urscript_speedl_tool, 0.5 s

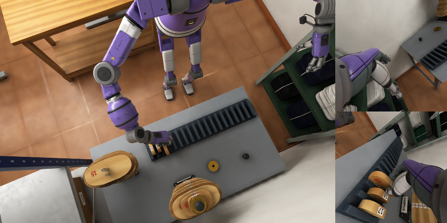R -21 1115 95, 16 91 -39, 92 0 39, 17, tips 15 29 124, 24 61 125, 6 62 125, -10 40 66. L 609 864 452, 0 100 0, -28 0 96, 96, tips 15 12 123, 21 -106 124, 4 -106 125, -13 -107 122. Base. Camera 1187, 0 97 23, 100 0 0

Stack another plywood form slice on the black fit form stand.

speedl(in_tool([0.005, 0.000, -0.046, 0.00, 0.00, -0.01]), a=5) # right
rq_move(255) # right
set_thumb([0.006, 0.055, -0.020]) # right
set_index([-0.004, -0.018, -0.009]) # right
set_middle([-0.002, -0.026, -0.011]) # right
set_ring([0.000, 0.000, -0.010]) # right
speedl(in_tool([0.000, 0.000, 0.000, 0.00, 0.00, 0.00]), a=5) # left
rq_move(0) # left
set_thumb([0.000, 0.000, 0.000]) # left
set_index([0.000, 0.000, 0.000]) # left
set_middle([0.000, 0.000, 0.000]) # left
set_ring([0.000, 0.000, 0.000]) # left
set_base([0.000, 0.000, 0.000])
